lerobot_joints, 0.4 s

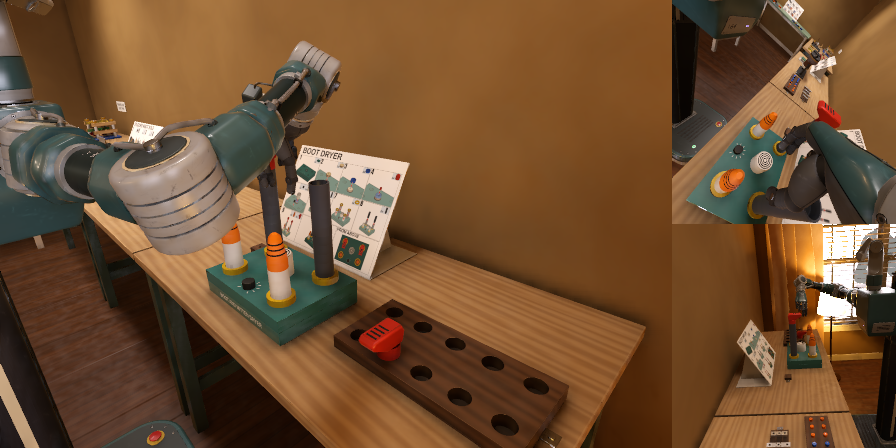R joints 81 81 -62 109 127 -89 -58, 393 -272 294, 1 1 -100, -2 100 1, 57, tips 15 11 124, 24 82 125, 6 83 126, -10 40 66, -22 40 59. Torso joints 612. Base. Camera 1 -892 498, 60 71 -37, 75 -66 -5
{"j1.pos": 80.5, "j2.pos": 81.5, "j3.pos": -62.2, "j4.pos": 109.1, "j5.pos": 127.3, "j6.pos": -88.6, "j7.pos": -58.3, "grip.pos": 59, "thumb_x.pos": 14.8, "thumb_y.pos": 10.9, "thumb_z.pos": 124.1, "index_x.pos": 23.6, "index_y.pos": 82.2, "index_z.pos": 125.3, "middle_x.pos": 6.2, "middle_y.pos": 82.7, "middle_z.pos": 125.7, "ring_x.pos": -9.7, "ring_y.pos": 40.2, "ring_z.pos": 65.7, "little_x.pos": -21.7, "little_y.pos": 39.7, "little_z.pos": 59.0, "t1.pos": 611.5, "forward.pos": 0.0, "left.pos": 0.0, "turn_left.pos": 0.0}

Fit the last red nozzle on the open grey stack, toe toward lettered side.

{"j1.pos": 72.8, "j2.pos": 89.2, "j3.pos": -65.1, "j4.pos": 101.1, "j5.pos": 127.5, "j6.pos": -89.3, "j7.pos": -77.0, "grip.pos": 59, "thumb_x.pos": 14.9, "thumb_y.pos": 11.0, "thumb_z.pos": 124.1, "index_x.pos": 23.6, "index_y.pos": 82.4, "index_z.pos": 125.3, "middle_x.pos": 6.2, "middle_y.pos": 82.8, "middle_z.pos": 125.7, "ring_x.pos": -9.7, "ring_y.pos": 40.2, "ring_z.pos": 65.8, "little_x.pos": -21.0, "little_y.pos": 38.7, "little_z.pos": 59.8, "t1.pos": 611.5, "forward.pos": 0.1, "left.pos": 0.1, "turn_left.pos": 0.0}
